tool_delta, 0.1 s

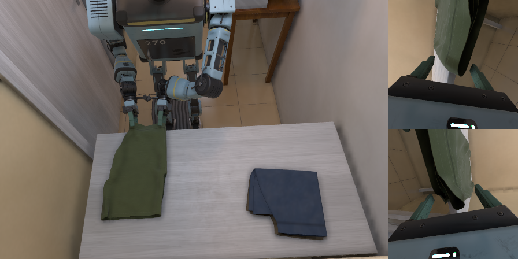R -341 1144 620, 18 29 -94, 5 -96 -29, 98. L -204 1151 626, -9 29 -95, 2 96 29, 86. Base. Camera 1153, -3 89 46, 100 3 0

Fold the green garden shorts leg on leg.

R500501512496500501500 L501499513504500500500
